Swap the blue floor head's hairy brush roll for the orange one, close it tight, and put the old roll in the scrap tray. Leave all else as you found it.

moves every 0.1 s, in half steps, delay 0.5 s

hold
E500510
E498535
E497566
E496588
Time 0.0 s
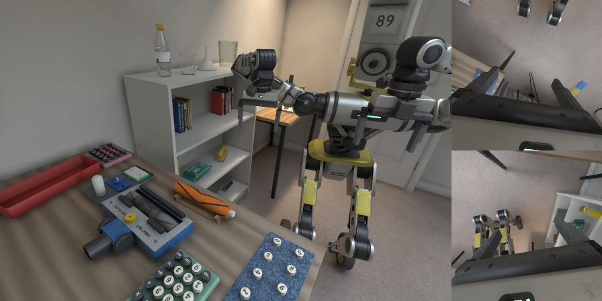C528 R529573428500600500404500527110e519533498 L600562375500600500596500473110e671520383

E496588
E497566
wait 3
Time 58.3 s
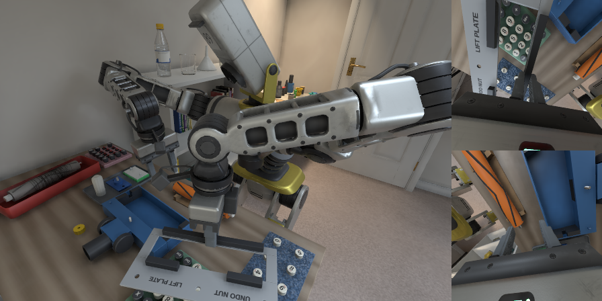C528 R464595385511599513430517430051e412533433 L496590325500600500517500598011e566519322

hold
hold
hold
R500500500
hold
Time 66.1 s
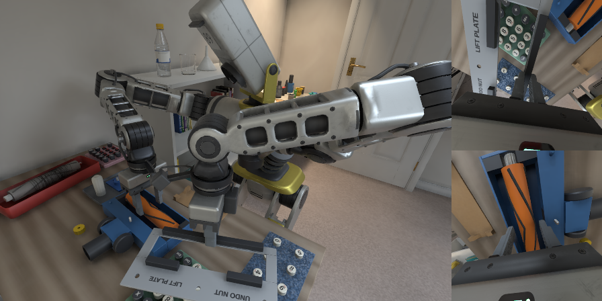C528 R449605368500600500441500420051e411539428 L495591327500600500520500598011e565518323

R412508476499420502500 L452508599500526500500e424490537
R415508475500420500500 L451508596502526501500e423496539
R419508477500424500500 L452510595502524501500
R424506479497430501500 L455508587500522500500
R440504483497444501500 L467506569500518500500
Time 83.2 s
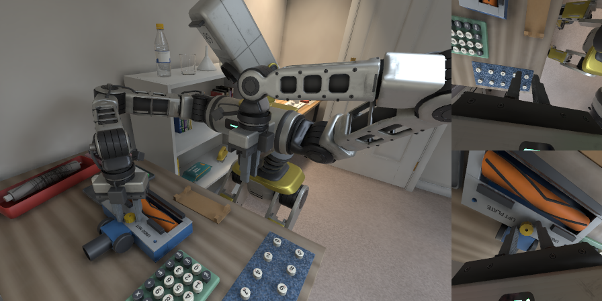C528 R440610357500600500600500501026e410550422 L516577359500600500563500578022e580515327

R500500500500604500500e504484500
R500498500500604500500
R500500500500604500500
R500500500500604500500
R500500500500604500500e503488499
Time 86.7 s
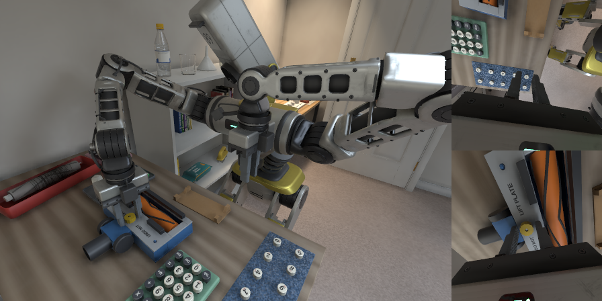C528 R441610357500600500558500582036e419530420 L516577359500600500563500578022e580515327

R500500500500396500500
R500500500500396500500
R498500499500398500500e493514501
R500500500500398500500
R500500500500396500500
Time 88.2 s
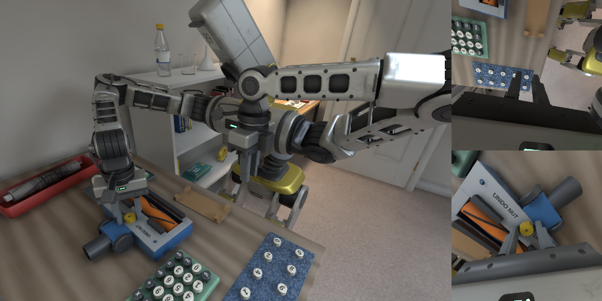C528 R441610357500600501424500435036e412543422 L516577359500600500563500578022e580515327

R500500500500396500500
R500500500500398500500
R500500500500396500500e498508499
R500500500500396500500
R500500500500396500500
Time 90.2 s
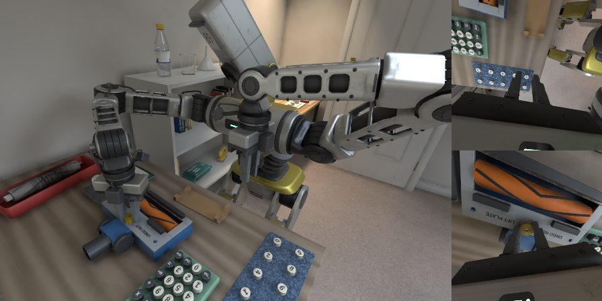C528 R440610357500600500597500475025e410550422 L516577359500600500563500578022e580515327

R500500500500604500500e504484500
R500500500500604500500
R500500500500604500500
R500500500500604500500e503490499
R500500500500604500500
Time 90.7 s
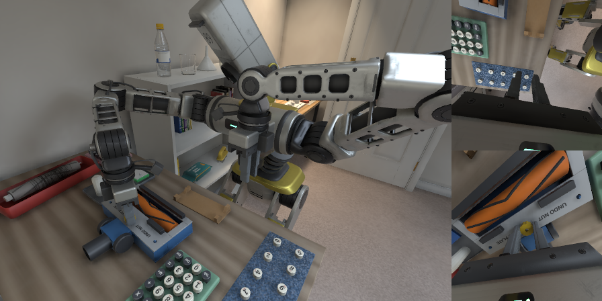C528 R440610357499600500534500406025e411547422 L516577359500600500563500578022e580515327

R500500500500604500500e504486500
R500500500500604500500
R500500500500604500500
R500500500500602500500e504486500
R500500500500602500500
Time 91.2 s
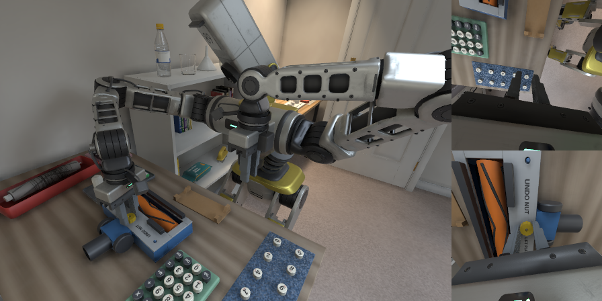C528 R440610357500600500442500419025e412544422 L516577359500600500563500578022e580514327

R500500500500604500500
R500500500500604500500e506484500
R500500500500604500500
R500500500500604500500
R500500500500604500500e507482499
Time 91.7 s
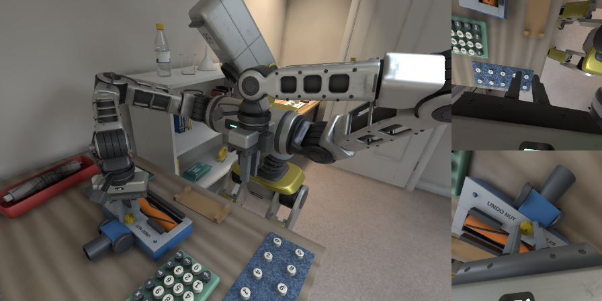C528 R440610357500600500400500502025e413541422 L516577359500600500563500578022e580515327

R500500500500604500500
R500500500500604500500
R500500500500604500500e510480498
R500500500500604500500
R500500500500604500500
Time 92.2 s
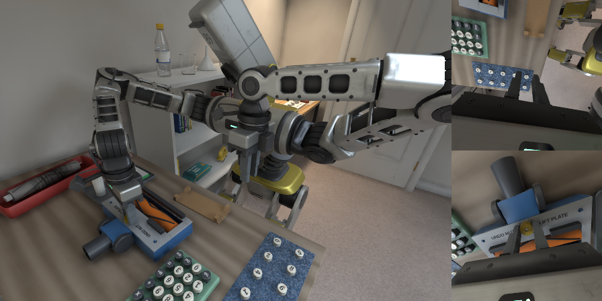C528 R440610357500600500445500584025e415537421 L516577359500600500563500578022e580515327

R500500500500604500500e514478497
R500500500500596500500
R500500500500560500500
R500500500500522500500
hold
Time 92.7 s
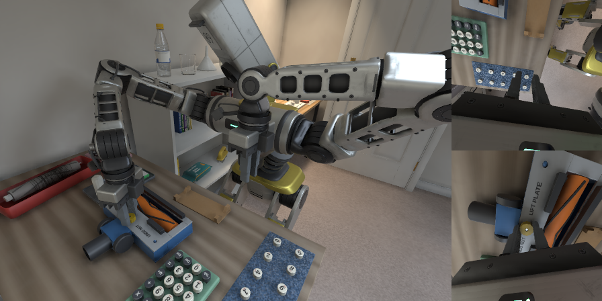C528 R440610357500600500539500592025e417532421 L516577359500600500563500578022e580514327

hold
R500500500500478500511
R500500500500452500500
R500500500500422500500e492512503
R500500500500402500500
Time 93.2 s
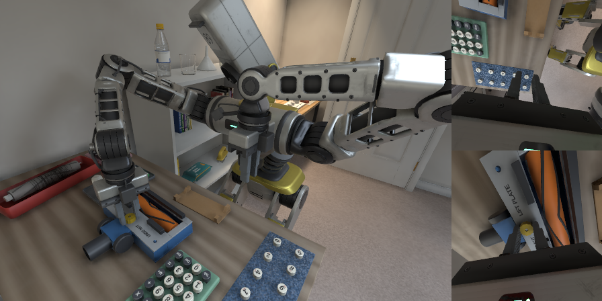C528 R440611357500600500576500565025e419529420 L516577359500600500563500578022e580515327

R500500500500392500500
R500502500500390500500e488520502
R500502500500390500500
R500500500500390500500e493516501
R500500500500390500500
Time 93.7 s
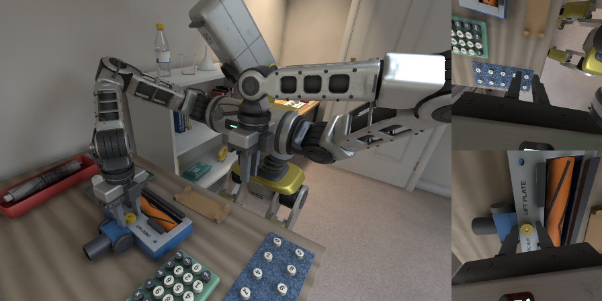C528 R441610357500600500523500597036e417532421 L516577359500600500563500578022e580515327

R500500500500390500500
R500500500500390500500e493514501
R500500500500390500500
R500500500500390500500e496512500
R500500500500390500500
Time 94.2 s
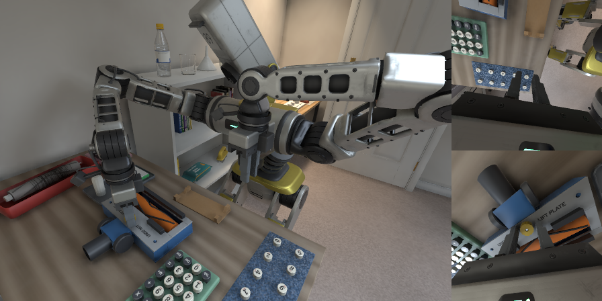C528 R441611357500600500435500576036e414537421 L516577359500600500563500578022e580515327

R500500500500390500500
R500500500500390500500e497508501
R498500499500390500500
R501500498500398500500
R500500500500436500500
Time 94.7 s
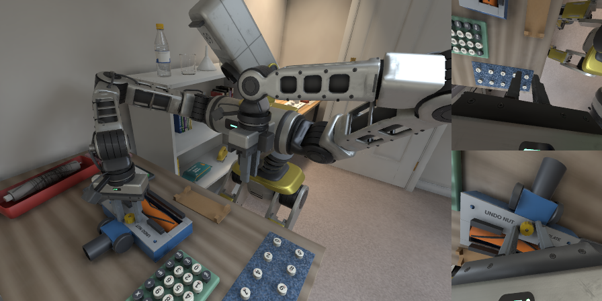C528 R441611357500600500401500484036e413542422 L516577359500600500563500578022e580515327

R499500502500476500500
R500500500
hold
R500500500500504500464
R500500500500522500500
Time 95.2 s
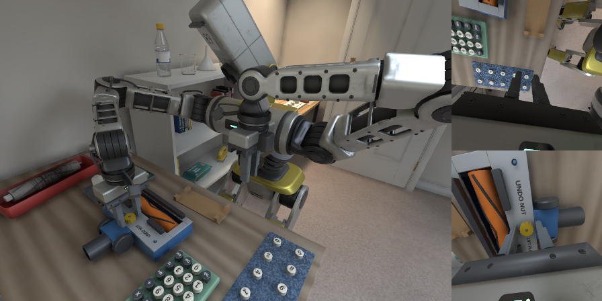C528 R441611357500600501450500413036e412545421 L516577359500600500563500578022e580515327

R500500500500546500500e502490501
R500500500500576500500
R500500500500598500500e504486502
R500500500500606500500
R500500500500608500500
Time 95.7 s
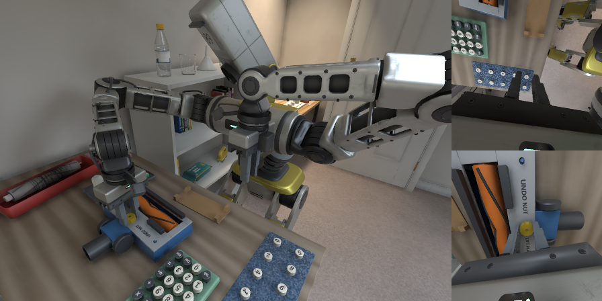C528 R441611357500600501446500416025e412545422 L516577359500600500563500578022e580515327

R500500500500608500500e504484500
R500500500500608500500
R500500500500608500500e507482499
R500500500500608500500
R500500500500608500500
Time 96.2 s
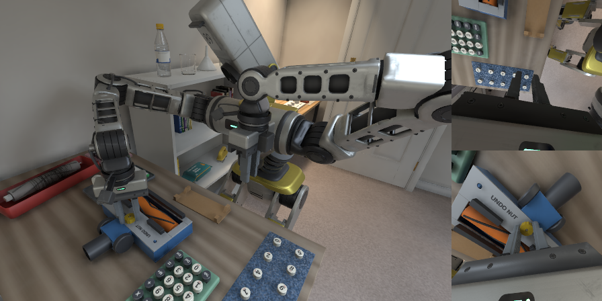C528 R440611357500600500401500486025e413542422 L516577359500600500563500578022e580515327

R500500500500604500500e507484499
R500502500500586500500
R500504500500564500500
R500506500500552500500
R500508500500546500500e506492496
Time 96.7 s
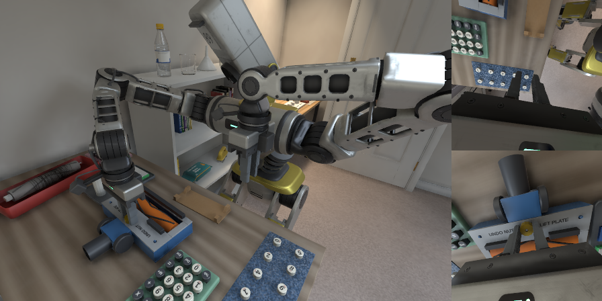C528 R440611357500600500444500583025e414538422 L516577359500600500563500578022e580515327

R500510500500544500500e507492494
R500512500501544498500e504496495
R500512500501546498500e504496495
R500512500501546498500
R500512500500546500500 L499500497
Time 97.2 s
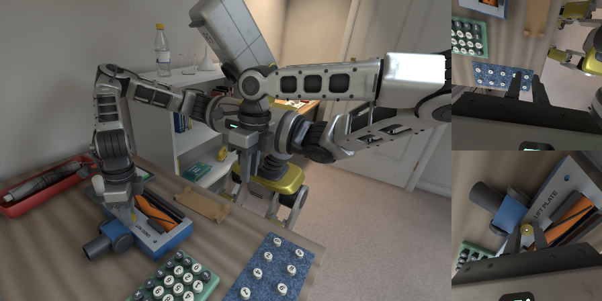C528 R440611357500600499492501600025e415535421 L516577359500600500563500578022e580515327

R500512500500544500500
R500512500501528498500
R500512500501512498500
hold
hold
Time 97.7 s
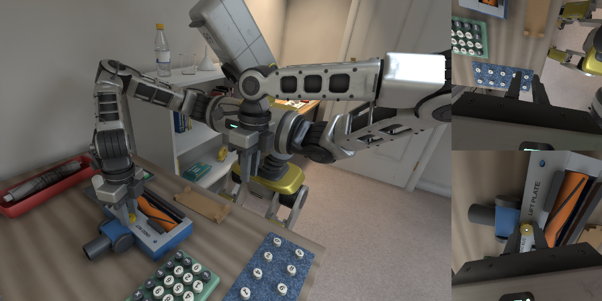C528 R440611357499600499536501593024e417532421 L516577359500600500563500578022e580515327

R500506500501504498520
R500500500
R500500500501504498500
hold
hold
hold
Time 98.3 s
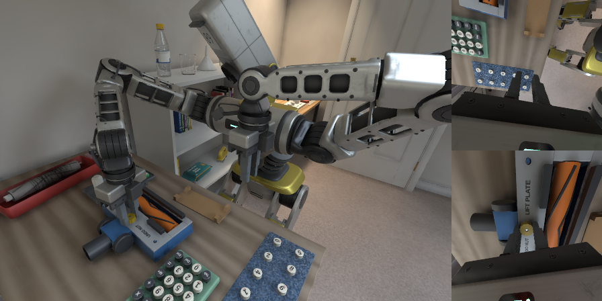C528 R441611357499600499542501591026e417532421 L516577359500600500563500578022e580515327

hold
R500476500500500500516
R499450502500498500500
R498430510500488500500e505470524
R494424524500478500500
R490422539500462500500
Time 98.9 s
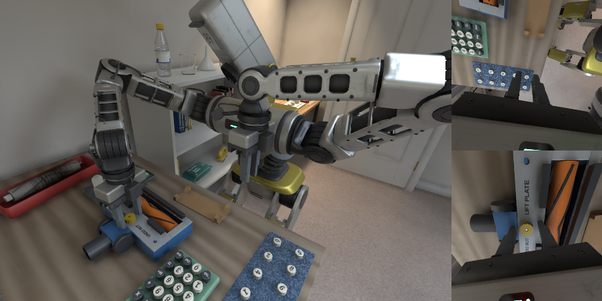C528 R441611357500600500544500590044e417532421 L516576359500600500563500578022e580515327

R487430551502450501500
R488440556502446501500
R486450553500448500500
R489464541500460500500
R493478527500472500500e499496528
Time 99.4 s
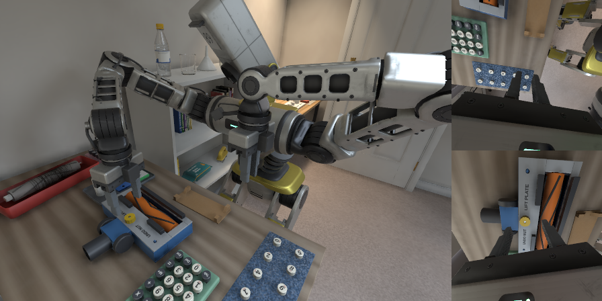C528 R440595360500600499533501594060e417526430 L516577359500600500563500578022e580515327

R496488514502486501500e503494514
hold
R500500500500500500500
hold
hold
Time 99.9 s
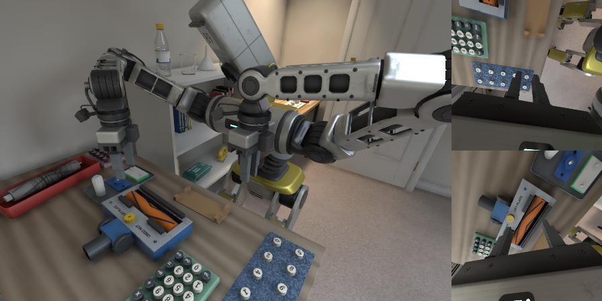C528 R437581373500600499489501599060e414526443 L516577359500600500563500578022e580515327

hold
hold
hold
hold
hold
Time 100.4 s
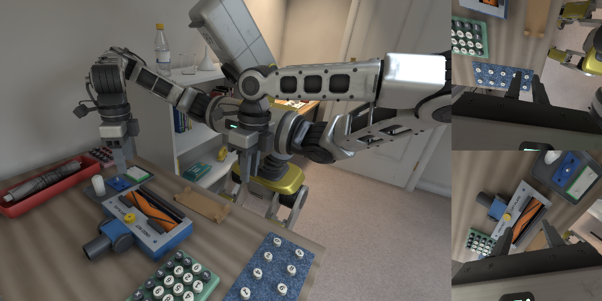C528 R436580374500600500485500599060e414525443 L516576359500600500563500578022e580515327

hold
hold
hold
hold
hold
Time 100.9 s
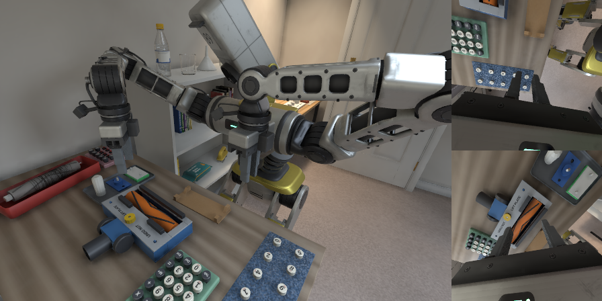C528 R436580374500600500486500599060e414525443 L516577359500600500563500578022e580515327

hold
hold
hold
hold
hold
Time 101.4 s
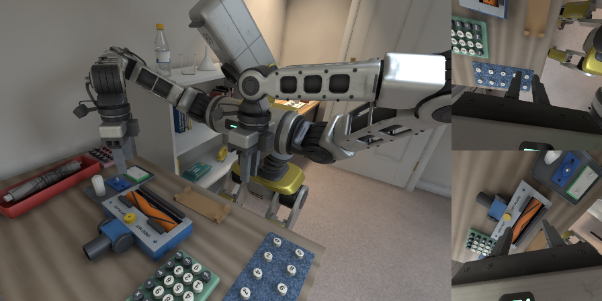C528 R436580374500600500486500599060e414525443 L516577359500600500563500578022e580515327

done
